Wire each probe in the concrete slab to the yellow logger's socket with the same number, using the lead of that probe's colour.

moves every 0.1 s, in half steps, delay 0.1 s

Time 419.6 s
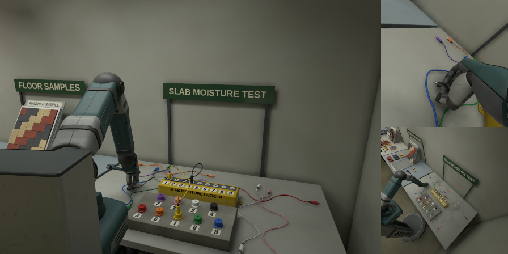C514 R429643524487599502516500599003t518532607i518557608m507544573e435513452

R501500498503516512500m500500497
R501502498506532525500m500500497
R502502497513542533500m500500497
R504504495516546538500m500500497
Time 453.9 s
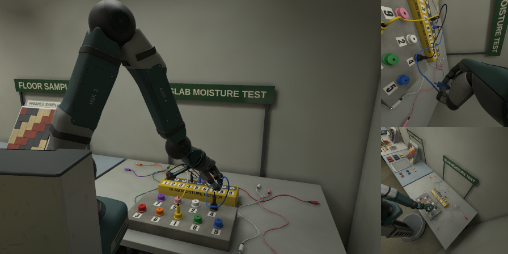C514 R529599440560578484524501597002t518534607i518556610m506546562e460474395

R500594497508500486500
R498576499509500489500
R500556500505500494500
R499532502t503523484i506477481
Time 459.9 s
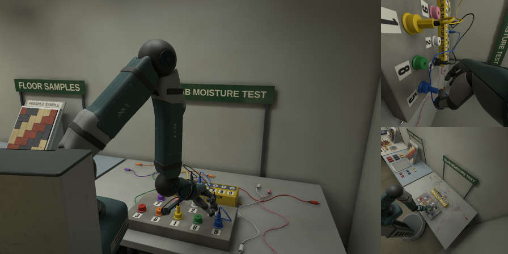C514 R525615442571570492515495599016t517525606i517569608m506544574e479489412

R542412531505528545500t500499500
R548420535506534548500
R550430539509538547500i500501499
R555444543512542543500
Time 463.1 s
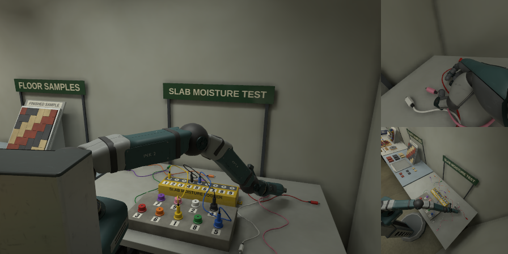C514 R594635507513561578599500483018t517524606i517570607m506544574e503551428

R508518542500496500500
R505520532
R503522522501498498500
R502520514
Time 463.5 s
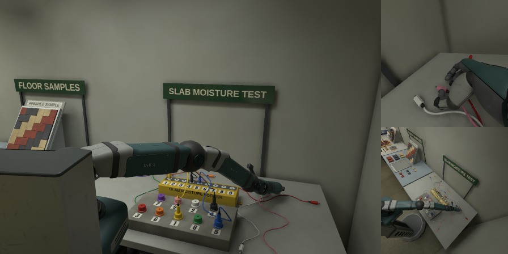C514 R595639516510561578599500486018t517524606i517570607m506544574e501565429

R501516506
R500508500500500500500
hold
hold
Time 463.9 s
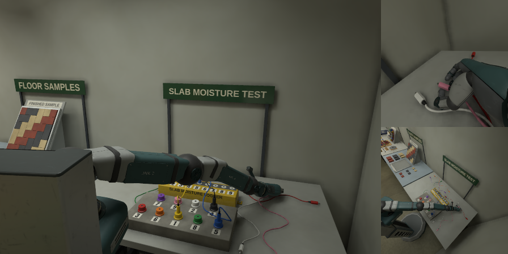C514 R595643518510561578599500487018t517524606i517570607m506544574e499574429

Rt500505500i500496501
hold
Ri501495500
Ri501495500
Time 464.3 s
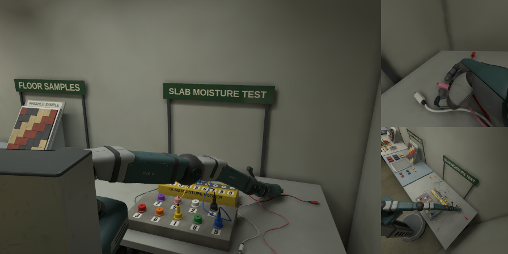C514 R595643518510561578599500487013t517527606i517567608m506544574e499574429

Ri501495500
Rt500501500i500495500
Rt500502500i500495500
Rt500503500i500495500
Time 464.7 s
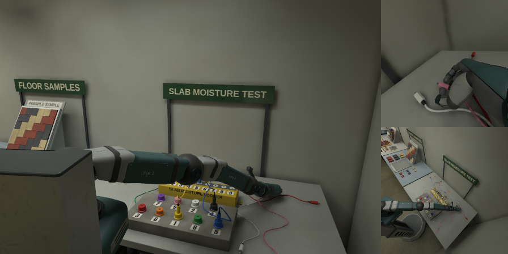C514 R595643518510561578599500487008t517530606i518561608m506544574e499574429

Rt501504500i501495500
Rt501504500i501495500
Rt501500499i501498499
Rt500503498i500496497m500500498
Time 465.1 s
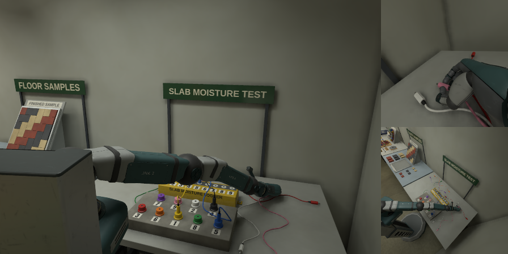C514 R595643518510561578599500487003t518532607i519557609m506544574e499574429

Rm500500497
Ri500496498m500500497
Rm500500497
Ri501496499m500500497
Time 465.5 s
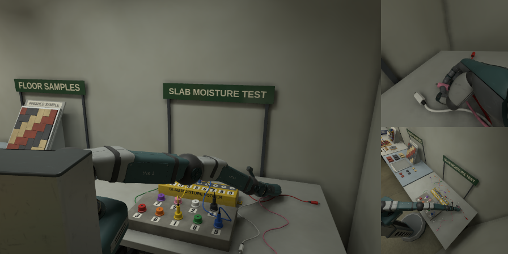C514 R595643518510561578599500487003t518533607i518557608m506544572e499574429

Rt500502499m500500497
hold
hold
Rt500503499
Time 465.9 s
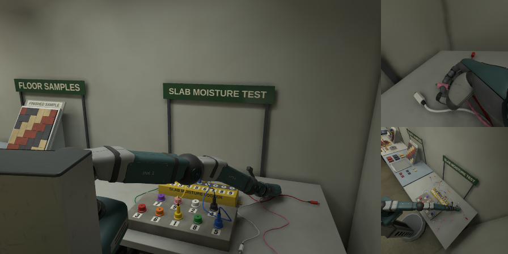C514 R595643518510561578599500487003t518533607i519557609m506544568e499574429

hold
Rt500504498i501495497
Rt500508496i501491495
Rt501512494i502487493m500500498
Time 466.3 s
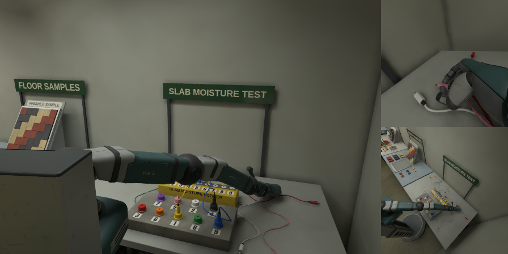C514 R595643518510561578599500487003t518533607i519557609m506544568e499574429

Rt501513493i502486492m500500497
Rt502516491i504484489
R500498500m500500497
R502490501t501514493i501486491m500500497
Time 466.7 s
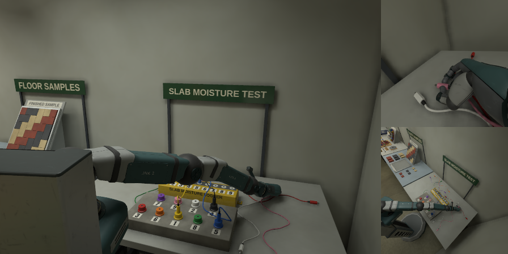C514 R595643518510561578599500487002t518533607i519557609m506544566e500574429

R500460500m500501498
R498424499
R498394493t501515492i502485490
R497380488
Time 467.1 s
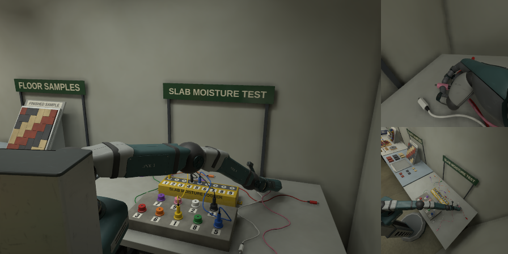C514 R595635518510561579599500487003t518533607i520556609m506545563e501562430

R495374481500502500500t502518490i502483488
R491372475t502520488i503480486
R491372470499502502500t503523485i504478483
R492374468499502502500t504525483i505476481
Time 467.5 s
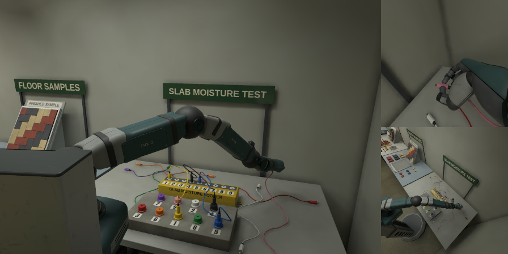C514 R595608513512561579599499486003t517533607i519557609m506545563e500533428

R492374468499502502500t504527481i506475479
R490376467499502502500
R492374465500502500500i506475478
R490374467500502500500
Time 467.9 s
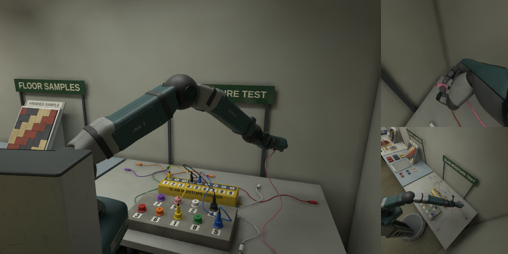C514 R593581506513561578599500483003t518533607i518557610m506545563e494511421

R492374468500502500500t503525482i506476480m500500499
R492376468500504500500t502523484i505477482
R491376470t502521486i505479484
R488374473499502502500t502517490i504483488m500500499
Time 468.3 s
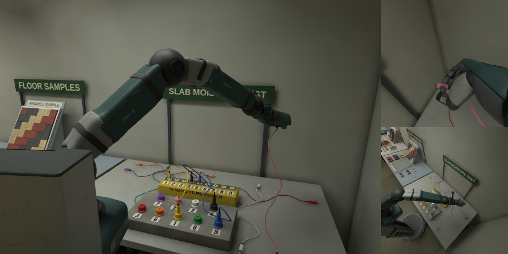C514 R591554499515561578598500481003t518534607i518557610m506545563e486496413

R486372476t501514492i503485490
R485374480
R484372485500500500500
R483372486
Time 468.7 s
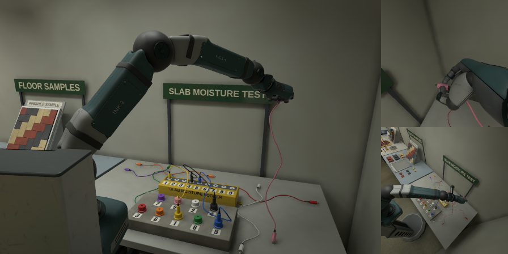C514 R588524493516561577598500480003t518533607i518557610m506545562e477485406

R481374488
R481374488
R480372490
R479374488t501515491i503484489m500500501
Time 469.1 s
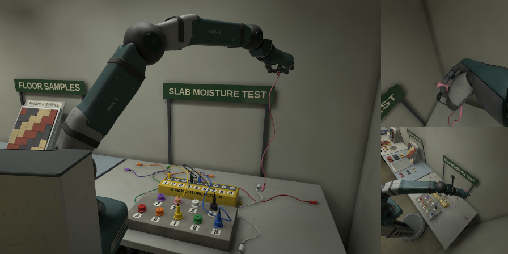C514 R584499490516561577598500479003t517533607i519556610m506545562e475483404

R469384491t502518490i504482487
R457398494500496500500t502520488i504480485
R430422499500494500500t502522485i505478482
R406448503500490500500t503525483i506476480
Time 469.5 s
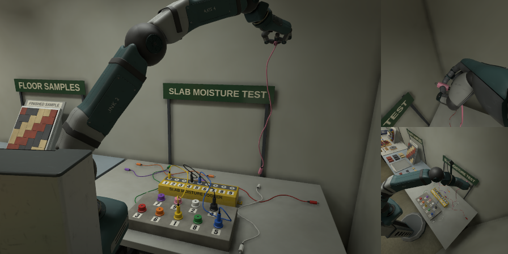C514 R578475488515561577598500480003t517533607i519556610m506545562e475484405

R387472505500488500500t502524484
R374488508500486500500t502521487i505479484m500500499
R372498511500484500500t502522485i505478482
R372502511500482500500t503525483i506476480
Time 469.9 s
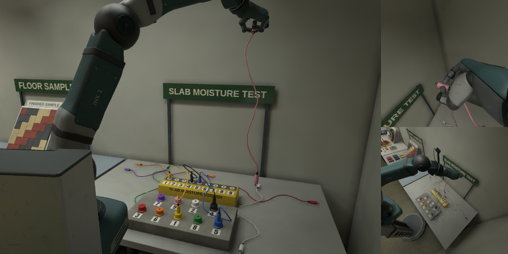C514 R555467489509561579599500489003t517533607i518556610m506545562e459474396

R372502511499482502500t503527481i506475478m500500501
R370500513499480502500
R370500513499478502500
R370500513499478502500
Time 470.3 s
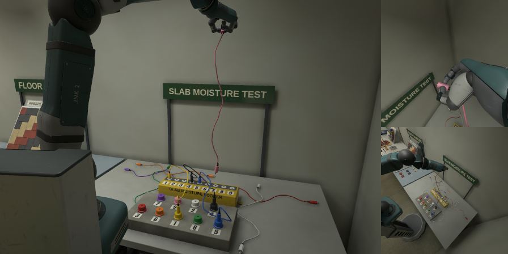C514 R527467490499561579600499502002t517534608i519556610m506545562e443469384

R370498513499476502500
R370498513500476500500
R369500514500474500500
R378500513499474502500
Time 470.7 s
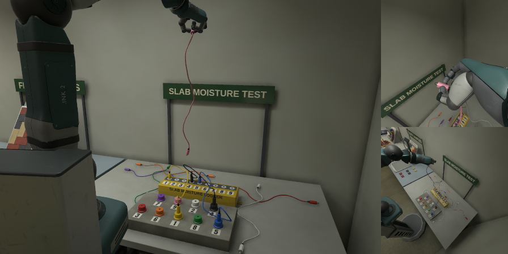C514 R500467492486561578598499518002t517534608i519556610m506545563e433468373

R421500510499484502500
R469498507
R492498507499498502500t503525482i506476479
Rt502522485i505478483m500500499
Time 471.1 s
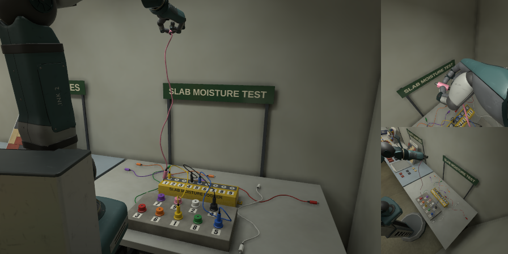C514 R483467493477561576596499529002t517534608i519556610m506545563e431469368

Rt501518488i504482486m500501498
Rt500514492i503485490
Rt500513492m500500499
Rm500499501
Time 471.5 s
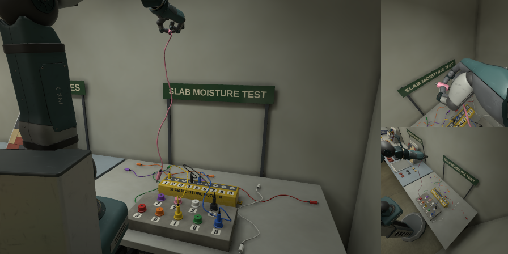C514 R482467493476561575595500530003t517534608i519556610m506546561e431469368

R473500502500494500500
R424500506497482500500
R387498508493474502500
R373498510489470504500t502514492i503485489
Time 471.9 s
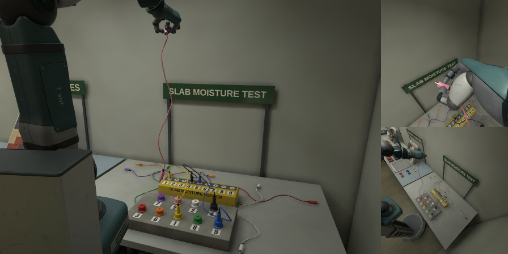C514 R472467494470562572593501538002t516534607i519556610m506545562e431469365

R370500513490470503500t502517490i503482487
R370500513493468502500t502519488i504480484
R369498512498468503500t503522486i505478482
R366498512502468501500t503524484i505476480
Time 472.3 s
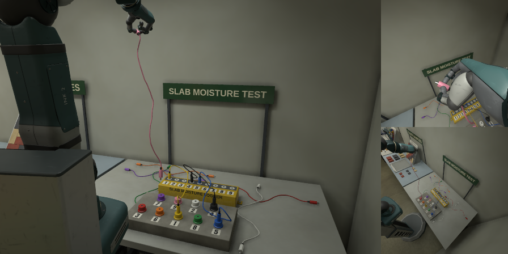C514 R449468495457566562584504554002t516534607i519556610m506545562e433469364

R366500512504468501500t504526482i506475478
R366502512507468501500
R365504511506468502500
R365504511503470502500
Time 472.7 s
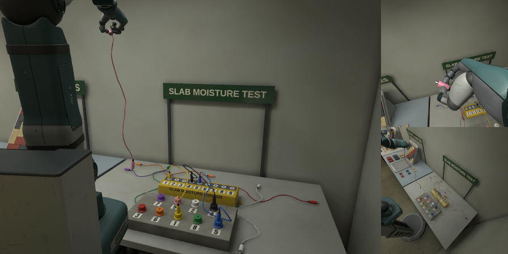C514 R418468497442564551567502574002t516534607i518556610m506545562e436469366

R373516510502472501500
R386536510502474501500
R408564507502478497500
R431592504503478490500
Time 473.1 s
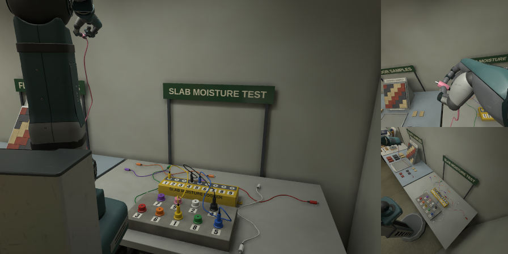C514 R393473499434563539552501586001t516534607i518556610m506545562e437468370

R449610503505476481500
R463618502507476475500
R477620500507478472500
R490618497506478469500
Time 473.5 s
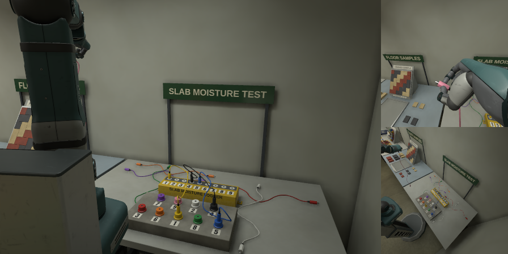C514 R384494499437571532538492592001t516534607i518556610m506545562e437468371

R513608493509480466500
R545596487508484463500
R572582480508488461500
R590572476508492461500
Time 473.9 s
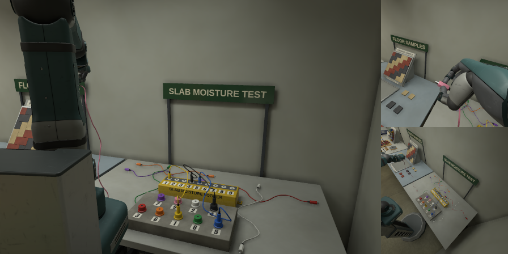C514 R388518498452583529521479595001t516534607i518556610m506545562e437468371

R598566478505494461500
R601562478504494460500
R603562476502494458500
R604562477496494459500
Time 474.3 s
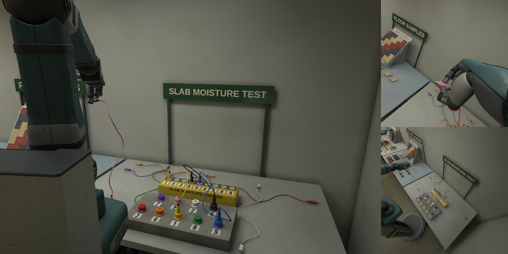C514 R408533493476592532508469595001t516534607i518556610m506545562e437469366

R604562477495496458500
R606562479496494459500
R607562477496496459500
R607562477495496461500
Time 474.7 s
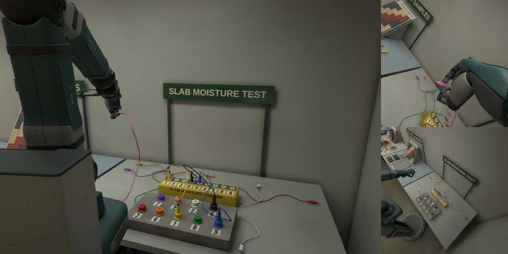C514 R430547488503595530494470595001t516534607i518556610m506545562e435469364

R607564477492496461500
R608564478491498463500
R610564480490498464500
R610566480489500466500
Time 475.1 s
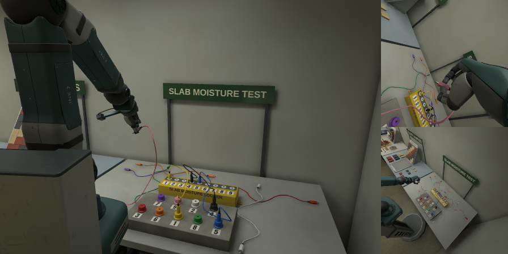C514 R456562483532591526483479596001t516534607i518556610m506545562e434468372

R610568480489500469500
R608572478488502470500
R599580481488500473500
R586592484487498475500
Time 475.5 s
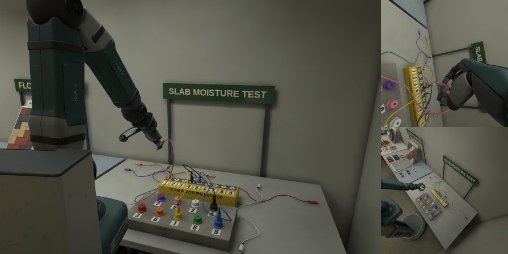C514 R479577478552584518479491597001t516534607i518556610m506545562e440469388

R565606488490496480500
R539618492497496485500
R519620495501498488500
R508610499505498494500
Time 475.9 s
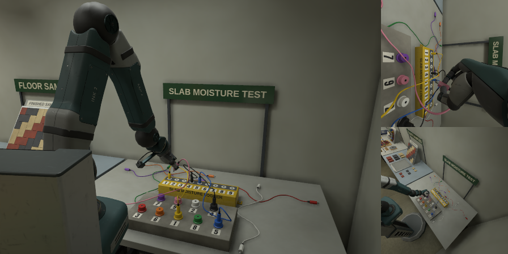C514 R490597476562577515477499597001t516534607i518556610m506545562e450475406

R503592500
R500572500503500500500t504524483i506476479
R498546499t503521487i505479483m500500499
R498520499t502517490i504482486m500501498
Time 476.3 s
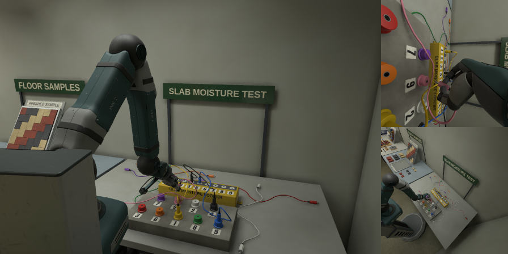C514 R491617476564575517476498597001t516534607i518556610m506545562e460489426

Rt501513493i503485490m500501499
Rt501512493
Rm500500501
hold
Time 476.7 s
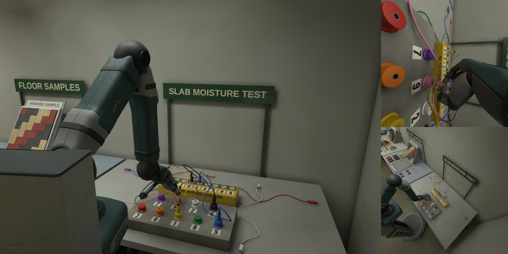C514 R491620476564575518476498597002t516534607i519556610m506546561e461491428

R502500501501498496500
R502502501504492485500
R502504501506490479500
R503502502506490479500
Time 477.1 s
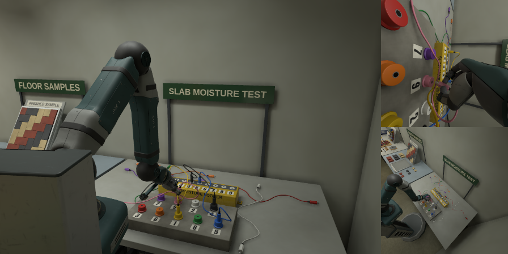C514 R491620476567572520474498596002t516534607i519556610m506546562e462492430

R503502502506490479500
R503504502507490478500
R503506502505492481500
R503506502
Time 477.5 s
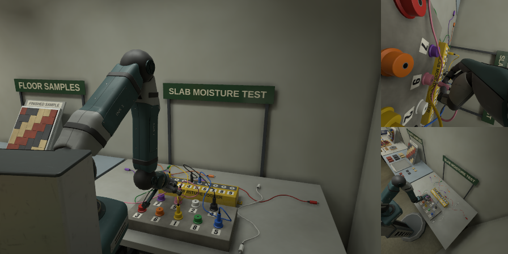C514 R492620477575559529466498594002t516534607i519556610m506546562e464498435

R500506500
R498510499
R498510499
R499508502
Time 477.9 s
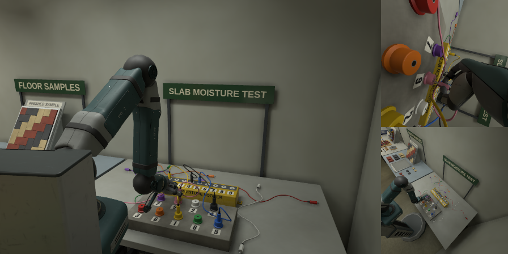C514 R492622477577556531464498593002t516534607i519556610m506546562e465501437

R499506502
R498504499
Rt502515492i503483488m500499501
Rt503518490i504481486
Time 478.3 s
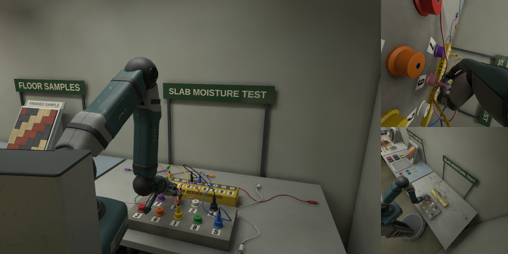C514 R492623477577556531464498593002t516534607i519556610m506546562e465502438

Rt504520487i505479483
Rt504523486i505477481
Rt504520488i505480484
Rt503516491i504482487
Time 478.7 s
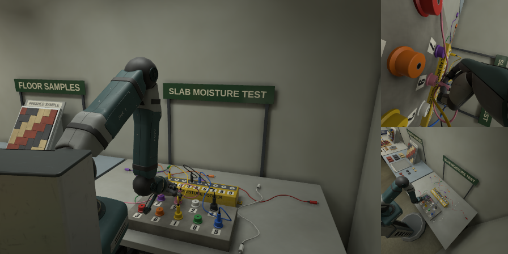C514 R492623477577556531464498593002t516534607i518556609m506545562e465502438

R500500500499502502500t502513493i503485489
R500500500498502506500t502511494i503487491
R498500499497504510500t501509495i502489492
R498500496496504512500t501505498i501492495
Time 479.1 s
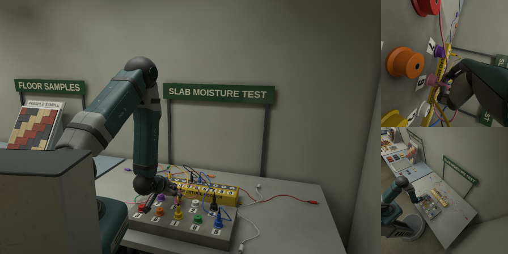C514 R492623477576558530465498594002t516534607i519556609m506545562e465501437

R497500498497504510500t501503498i501494496
R497500498497504510500m500500502
R497500498497506510500
R497500498497506510500t501504498
